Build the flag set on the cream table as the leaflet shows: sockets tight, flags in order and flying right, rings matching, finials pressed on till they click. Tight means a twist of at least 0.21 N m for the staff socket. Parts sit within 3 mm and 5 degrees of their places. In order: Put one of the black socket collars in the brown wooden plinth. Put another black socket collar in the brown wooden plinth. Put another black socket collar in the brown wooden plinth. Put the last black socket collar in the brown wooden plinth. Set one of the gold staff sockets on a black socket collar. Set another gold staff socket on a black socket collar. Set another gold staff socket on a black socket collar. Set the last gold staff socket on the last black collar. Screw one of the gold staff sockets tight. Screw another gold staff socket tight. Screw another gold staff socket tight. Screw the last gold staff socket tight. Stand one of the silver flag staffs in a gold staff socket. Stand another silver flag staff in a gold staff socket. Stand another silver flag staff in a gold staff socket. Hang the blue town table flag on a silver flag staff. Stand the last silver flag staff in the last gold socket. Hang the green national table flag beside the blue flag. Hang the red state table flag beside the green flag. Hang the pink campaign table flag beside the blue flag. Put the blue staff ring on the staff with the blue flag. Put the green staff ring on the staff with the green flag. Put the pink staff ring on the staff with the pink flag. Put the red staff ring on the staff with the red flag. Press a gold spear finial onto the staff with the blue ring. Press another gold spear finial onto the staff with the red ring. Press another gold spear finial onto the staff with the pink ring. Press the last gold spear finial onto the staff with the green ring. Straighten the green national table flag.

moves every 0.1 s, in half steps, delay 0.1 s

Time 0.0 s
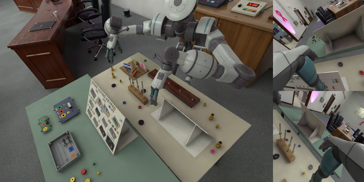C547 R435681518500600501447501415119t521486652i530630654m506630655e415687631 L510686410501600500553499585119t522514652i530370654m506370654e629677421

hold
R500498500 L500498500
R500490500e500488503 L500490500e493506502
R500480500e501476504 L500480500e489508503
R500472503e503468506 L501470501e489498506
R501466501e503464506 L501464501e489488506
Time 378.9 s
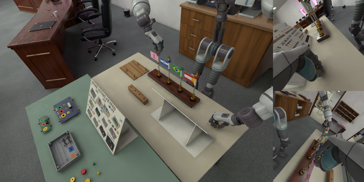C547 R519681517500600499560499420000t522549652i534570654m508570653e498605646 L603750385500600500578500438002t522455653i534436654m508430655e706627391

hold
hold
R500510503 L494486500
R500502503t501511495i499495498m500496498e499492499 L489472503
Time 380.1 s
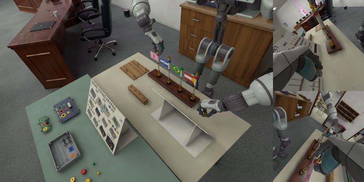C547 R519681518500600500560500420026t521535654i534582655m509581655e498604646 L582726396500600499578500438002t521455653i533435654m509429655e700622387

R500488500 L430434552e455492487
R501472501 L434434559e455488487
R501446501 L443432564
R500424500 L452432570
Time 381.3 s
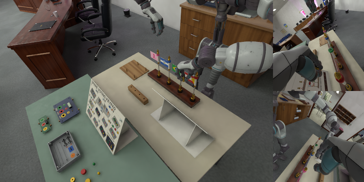C547 R519639518500600499560500420025t522535654i534581655m509581655e499593648 L554684441500600500578500438002t521454653i533435654m509429655e677616381

R499484499 L498454588i499506498e456488496
L497466578
L497484552
L499502530t500488496i499503499m500509496
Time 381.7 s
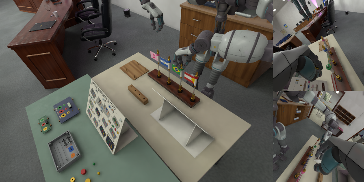C547 R519633518500600499560500420025t522535654i534581655m509581655e499591648 L554674459500600500578500438000t521454653i534437654m508429654e669613381

R501498499 L502506510t500489497i499501500m500508497
Lt500490497
Li499502499
hold
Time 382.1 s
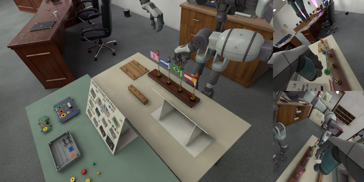C547 R519633517500600500560500420025t522535654i534581655m509581655e499592648 L554674463500600500578500438001t521454653i534436654m509429655e666614381

R499502501 L499500501
hold
hold
R499500501
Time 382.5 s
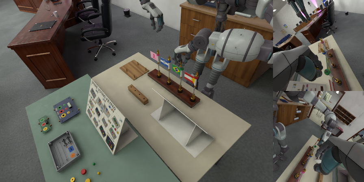C547 R519633518500600500560500420025t522535654i534581655m509581655e499592648 L554674463500600500578500438001t521454653i534436654m509429655e666615381

hold
hold
R500502500
hold
L506504506
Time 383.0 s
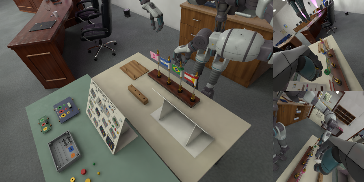C547 R518634518500600500560500420025t522535654i534581655m509581655e499592648 L554674463500600500578500438001t521454653i534436654m509429655e666615381

L516512515499500499500
L520516520
L513518518
L504518513
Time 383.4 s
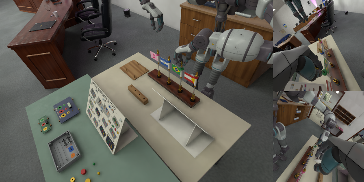C547 R518634518500600500560500420025t522535654i534581655m509581655e499592648 L556676465500600499578499438001t521454653i534436654m509429655e667616381

R500500500 L497516506
L496512501
L500508500
L503506500
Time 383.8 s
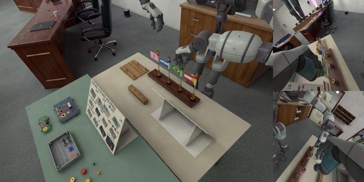C547 R519634518500600500560500420025t522535654i534581655m509581655e499592648 L556679467500600499578499438001t521454653i534436654m509429655e666618381

hold
hold
hold
L500504500t500488496m500510495
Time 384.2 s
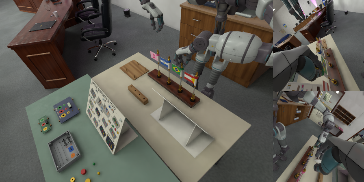C547 R519634518500600500560500420025t522535654i534581655m509581655e499592648 L557680467500600499578499438001t521454653i534436654m509429655e666618381

L500510500t501487496i499503499m499511495
L500514500
L500512500m499511495
L500516500t501484494i499504498
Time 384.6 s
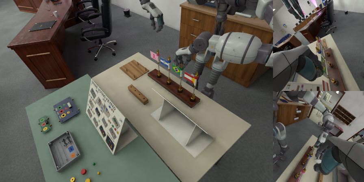C547 R519634518500600500560500420025t522535654i534581655m509581655e499592648 L557681467500600499578500438000t521454653i533437654m508430654e666619381

L500520500t501481493i499505498m500512494
Lt501479492i499505498m500513494
Lt502478492i498507497m500511496
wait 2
L500508500t500489497i499503499m500506498
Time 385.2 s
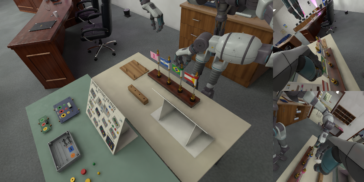C547 R519634518500600500560500420025t522535654i534581655m509581655e499592648 L557682467500600499578500438000t523454653i533439653m508430654e666619381

L500500500t499500500i500499500m500501500
Lt500501500m500500499
Li500499500m500499500
Lt500500499i500499500m500499500
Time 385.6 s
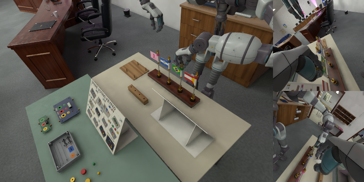C547 R518634518500600500560500420025t522535654i534581655m509581655e499592648 L557682467500600499578499438003t522456653i534437653m508429654e666619381

Lt500500499i500499500m500499500
Lt500504500i500494500m500495500
Lt500509500i502484500m500490500
Lt499511500i500481501m501488500
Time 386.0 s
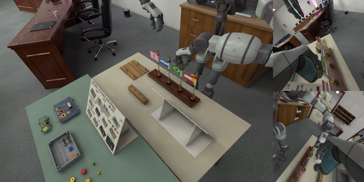C547 R519634518500600500560500420025t522535654i534581655m509581655e499592648 L557682467500600499578499438009t522459653i534433653m508425654e666619381

L499498501t499505500i499489501m501494500
L500486500t499500500i499497501m501500500
L501472501t500498501m500502501e499480496
L501446501
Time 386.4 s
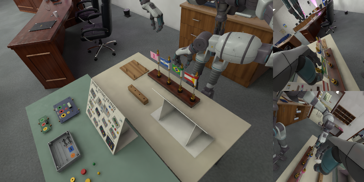C547 R519634518500600500560500420025t522535654i534581655m509581655e499592648 L557680467500600499578499438027t521465653i534419654m509418654e666619381

L500424500
L500406500
L500398500
L500394500e493448496
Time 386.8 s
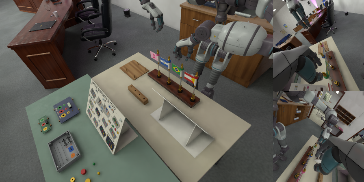C547 R519634518500600500560500420025t522535654i534581655m509581655e499592648 L557663467500600499578500438025t521465654i534419654m509419655e666611380

L500396500e491446497
L500402500e491452497
L501414501e490462499
L500436500e492472500
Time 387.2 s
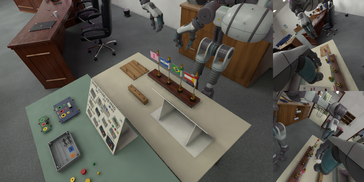C547 R519634518500600500560500420025t522535654i534581655m509581655e499592648 L557641467500600499578500438025t521465654i534419654m509419655e665601380

L500460500
L500484500
hold
L499500499
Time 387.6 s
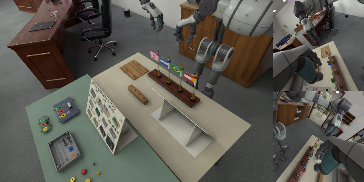C547 R519634518500600500560500420025t522535654i534581655m509581655e499592648 L557634467500600499578499438025t521465654i534419654m509419655e664597380

hold
Li500501500m500501499
L499504501500506500500
L497510503500514500500m500501500
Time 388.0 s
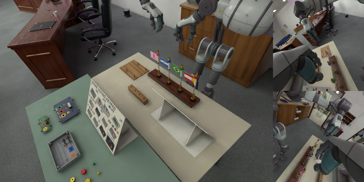C547 R519634518500600500560500420025t522535654i534581655m509581655e499592648 L557634467500600499578499437025t521465654i534419654m509419654e663597379

L496516504500520500500
L494520506500526500500
L494526509500532500500
L494528509500536500500
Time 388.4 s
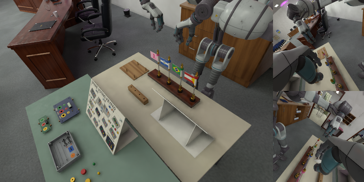C547 R519634518500600500560500420025t522535654i534581655m509581655e499592648 L556638468500600499566500425024t521465654i534420654m509420655e661599380

L494530509500538500500
L492530509500538500500e463518503
L493530510501538499500
L492530509500538500500
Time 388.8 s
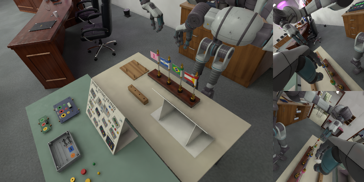C547 R519634518500600500560500420025t522535654i534581655m509581655e499592648 L555644470500600500543500410024t521465654i534420654m509420655e654604380

L493530510499538499500
L493532510499538499500
L492530509499538499500
L493532510500538500500e453518511
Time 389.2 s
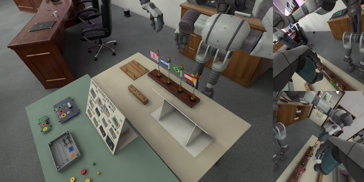C547 R519634518500600500560500420025t522535654i534581655m509581655e499592648 L553650472500600500516500401024t521465654i534420654m509420655e645609382

L493530510500538500500e455514512
L494532509499538499500e454516513
L493530510499538499500e452518515
L493534510499538499500e451520516
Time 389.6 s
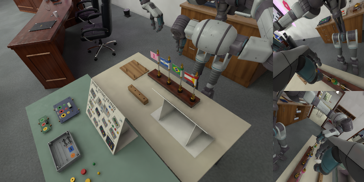C547 R519633518500600500560500420025t522535654i534581655m509581655e499592648 L552657474500600500488500401024t521465654i534420654m509420655e636613384

L493532510500538500500e451518516
L493532510500538500500
L493532510497538500500
L493532510497538500500
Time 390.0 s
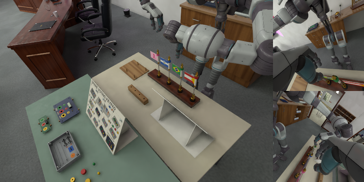C547 R519634518500600500560500420025t522535654i534581655m509581655e499592648 L551664476500600500460500408024t521465654i534420654m509420655e626618387

L493534510499538499500
L493536510500538500500
L493534510499538501500e456508522
L494536509497538500500e458506523
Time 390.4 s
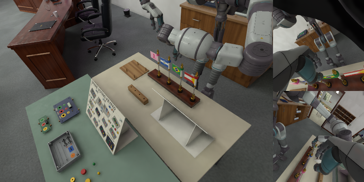C547 R519634518500600500560500420025t522535654i534581655m509581655e499592648 L549671478500600501436500423024t521465654i534420654m509420655e616622392

L494536509497536500500e461510523
L494536509500532500500e465514522
L496530507500522500500
L497520503499512499500
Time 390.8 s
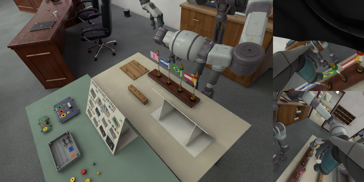C547 R519634518500600500560500420025t522535654i534581655m509581655e499592648 L548679480500600500419500442024t521465654i534420654m509420655e608624397

L500510500
L500504500499502501500
hold
L501498501500500500500
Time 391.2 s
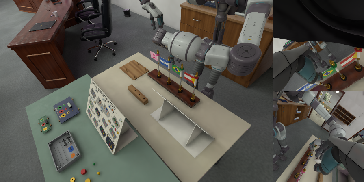C547 R519634518500600500560500420025t522535654i534581655m509581655e499592648 L548681480499600500417499445024t521465654i534420654m509420655e606625398

L500500500
L500502500
L500510500
L501522499
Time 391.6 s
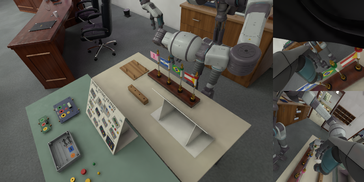C547 R519634518500600500560500420025t522535654i534581655m509581655e499592648 L548681480500600500417500444024t521465654i534420654m509420655e606625398

L501540496
L501552496501498499500
L501548499
L500532500
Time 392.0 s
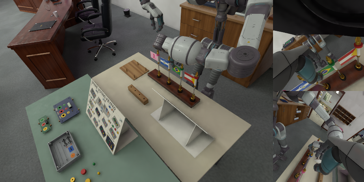C547 R519634518500600500560500420025t522535654i534581655m509581655e499592648 L548690479501600500417501444024t521465654i534420654m509420655e607630398

L499514501
hold
hold
Lt500497500i500501500m500502500
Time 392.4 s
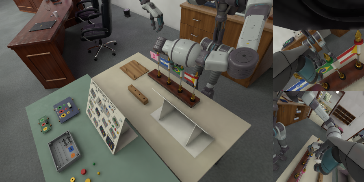C547 R519634518500600500560500420025t522535654i534581655m509581655e499592648 L548693480501600500417501444024t521465654i534420654m509420655e608632399

Lt500494500i500504500m500505500
Lt500494500i500504500m500505500
Lt500494500i500504500m500505500
Lt500494500i500504500m500505500
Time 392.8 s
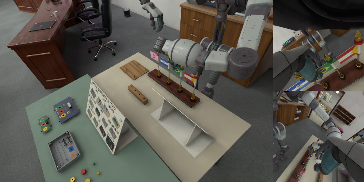C547 R519634518500600500560500420025t522535654i534581655m509581655e499592648 L548693479500600500417501444014t522459654i534424654m509425655e608632399

Lt500494500i500504500m500505500
Lt500494500i500505500m500505500
Lt500494500i500505500m500505500
Li500505500m500505500
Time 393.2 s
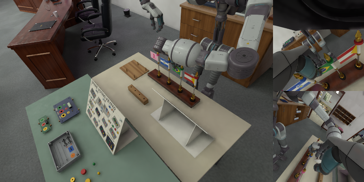C547 R519634518500600500560500420025t522535654i534581655m509581655e499592648 L548693480500600500417501444002t522452654i534429655m509431655e608632399

Lt500499499i500505500m500500499
Lt500495499i500501500m500502499
Lt500490497i499501499m500504498
Lt501486495i499503498m499507497
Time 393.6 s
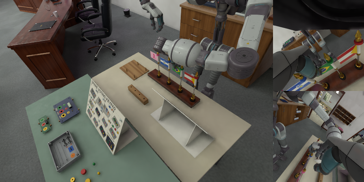C547 R519634518500600500560500420025t522535654i534581655m509581655e499592648 L548693480500600500417501444000t522451654i534432655m509432655e608632399

Lt501486495i499505498m499508497
Li499505498
L499500499500498500500
L499500499500494500500e503492497
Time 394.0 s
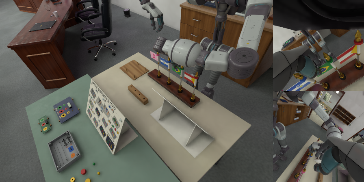C547 R519634518500600500560500420025t522535654i534581655m509581655e499592648 L548693479500600501417501444000t522449653i534432654m509432655e608632399

L497500497500492500500
L497500497499492501500
hold
hold
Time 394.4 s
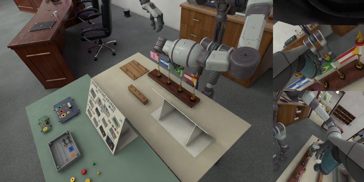C547 R519634518500600500560500420025t522535654i534581655m509581655e499592648 L547693479500600500420500440000t521450653i534432654m509432655e609631398

L500500500
hold
Lt501490497i499503499m499505497
Lt500497499i500501500m500502499
Lt500501500i500499500m500499500
hold
Li500499500m500499500
Lt500501500i500499500m500499500
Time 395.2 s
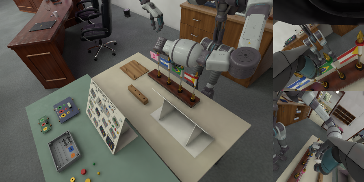C547 R519634518500600500560500420025t522535654i534581655m509581655e499592648 L547693479500600500420500440000t521452654i534431654m509431655e609631398

Lt500503500i500497500m500497500
Lt500508499i500493500m500494499
Lt500509499i500491500m500493499
Lt500506500i500494500
Li500498500
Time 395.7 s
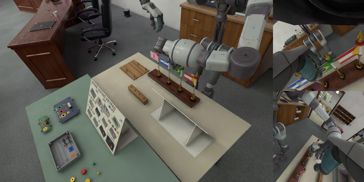C547 R519634518500600500560500420025t522535654i534581655m509581655e499592648 L547693479500600500420500440013t521458653i534424654m509425654e609631398

Li500501500
L500498500
L500486500
L500468500
L500438500
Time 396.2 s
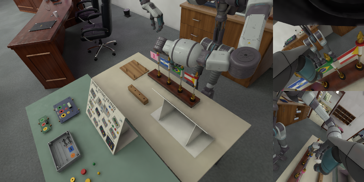C547 R519634518500600500560500420025t522535654i534581655m509581655e499592648 L547692479500600500420500440018t521461654i534423654m509423654e609631398

L500414500
L500396500e490446490
L501392501e489442492
L500388500e489442495
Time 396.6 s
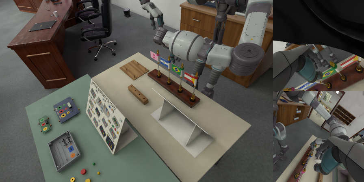C547 R519634518500600500560500420025t522535654i534581655m509581655e499592648 L547675479499600500420499440018t521461654i534423654m509423654e608623396

L500388500e489444497
L500392500e487444499
L500404500e489450500
L500428500e492462500
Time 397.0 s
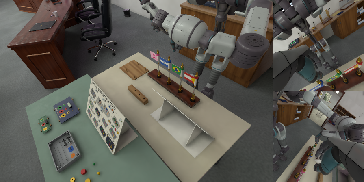C547 R519634518500600500560500420025t522535654i534581655m509581655e499592648 L547651479499600500420499439018t521461654i534423654m509423654e606611395

L500456500e493476502
L500480500e496490501
L500494500501500499500e499496501
hold
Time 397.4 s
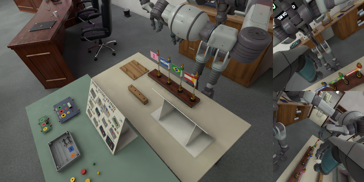C547 R519634518500600500560500420025t522535654i534581655m509581655e499592648 L547641479500600500420500439018t521461654i534423654m509423654e604605395

hold
hold
hold
hold
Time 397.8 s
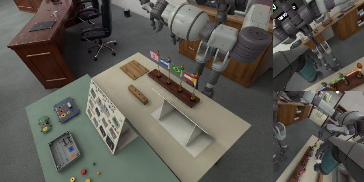C547 R519634518500600500560500420025t522535654i534581655m509581655e499592648 L548641479500600500420500439018t521461654i534423654m509423654e605605395

hold
hold
hold
hold
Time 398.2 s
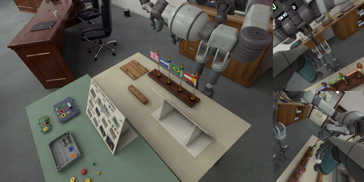C547 R519634518500600500560500420025t522535654i534581655m509581655e499592648 L547641479500600500420500439018t521461654i534423654m509423654e605605395

hold
hold
hold
hold
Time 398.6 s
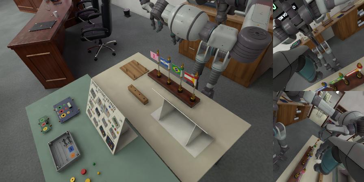C547 R519634518500600500560500420025t522535654i534581655m509581655e499592648 L547641479500600500420500439018t521461654i534423654m509423654e605605395

done
